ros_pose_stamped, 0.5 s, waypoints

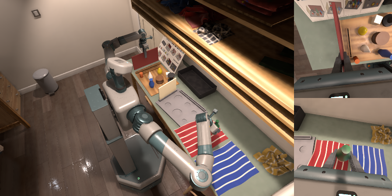R 539 -399 172, 55 -1 -83, -2 -100 0, 47. L 506 628 182, 0 0 -100, -2 -100 0, 8. Base. Camera -90 -838 1318, 23 62 -75, 88 -46 -11
right_pose: {position: {x: 0.5392, y: -0.3990, z: 0.1717}, orientation: {x: 0.957, y: -0.011, z: 0.289, w: 0.003}}
right_gripper: {position: 0.0468}
left_pose: {position: {x: 0.5064, y: 0.6278, z: 0.1818}, orientation: {x: -1.000, y: 0.011, z: -0.001, w: 0.001}}
left_gripper: {position: 0.0076}
base: {forward: 0.0000, left: 0.0000, turn_left: 0.000}

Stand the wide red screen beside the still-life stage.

right_pose: {position: {x: 0.5391, y: -0.3994, z: 0.1720}, orientation: {x: 0.957, y: -0.011, z: 0.289, w: 0.003}}
right_gripper: {position: 0.0408}
left_pose: {position: {x: 0.4449, y: 0.5905, z: 0.3064}, orientation: {x: -1.000, y: 0.012, z: 0.000, w: 0.000}}
left_gripper: {position: 0.0004}
